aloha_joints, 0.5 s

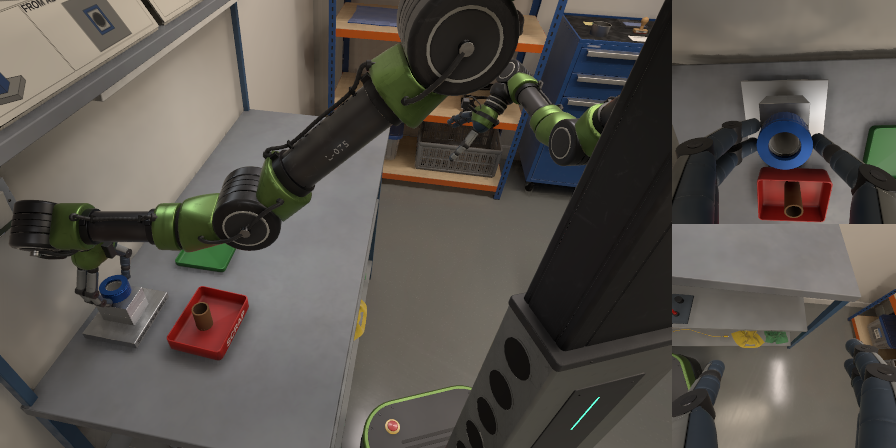R joints 7 26 71 37 -114 9, 652 -160 125, 42 44 -79, 89 -38 26, 126, tips 0 -75 146, 12 74 147, -12 74 147. L joints 77 38 51 38 -101 76, 280 776 103, -1 0 -100, 85 -52 -1, 54, tips 0 37 145, 12 -34 147, -12 -34 146. Torso joints 758. Base. Camera -391 482 796, 73 -19 -66, -24 -97 2
[1.339, 0.671, 0.892, 0.665, -1.763, 1.320, 0.43, 0.000, 0.037, 0.145, 0.012, -0.034, 0.147, -0.012, -0.034, 0.146, 0.122, 0.453, 1.233, 0.640, -1.987, 0.159, 1.00, 0.000, -0.075, 0.146, 0.012, 0.074, 0.147, -0.012, 0.074, 0.147, 0.758, 0.000, 0.000, 0.000]

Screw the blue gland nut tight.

[1.300, 0.416, 1.315, 0.442, -1.189, 2.426, 0.44, 0.000, 0.037, 0.145, 0.012, -0.036, 0.147, -0.012, -0.036, 0.146, 0.122, 0.454, 1.232, 0.640, -1.986, 0.159, 1.00, 0.000, -0.075, 0.146, 0.012, 0.074, 0.147, -0.012, 0.074, 0.147, 0.758, 0.000, 0.000, 0.000]
